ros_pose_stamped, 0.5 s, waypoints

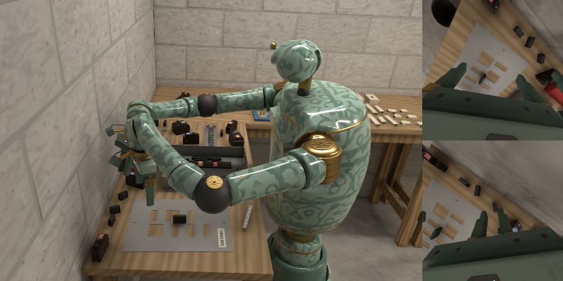R 659 11 976, 24 28 -93, 74 -67 -1, 24. L 561 170 1010, 0 0 -100, 43 -91 0, 110. Base. Camera 387 1053 1661, -2 -88 -47, -100 0 4
right_pose: {position: {x: 0.6595, y: 0.0107, z: 0.9762}, orientation: {x: -0.898, y: -0.397, z: -0.170, w: 0.081}}
right_gripper: {position: 0.0237}
left_pose: {position: {x: 0.5613, y: 0.1695, z: 1.0104}, orientation: {x: 0.976, y: 0.218, z: 0.001, w: 0.002}}
left_gripper: {position: 0.1100}
base: {forward: 0.0000, left: 0.0000, turn_left: 0.000}

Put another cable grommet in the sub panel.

right_pose: {position: {x: 0.6621, y: 0.0117, z: 0.9579}, orientation: {x: -0.899, y: -0.395, z: -0.173, w: 0.081}}
left_pose: {position: {x: 0.5614, y: 0.1692, z: 1.0103}, orientation: {x: 0.977, y: 0.213, z: -0.002, w: -0.001}}
base: {forward: 0.0005, left: -0.0002, turn_left: -0.001}
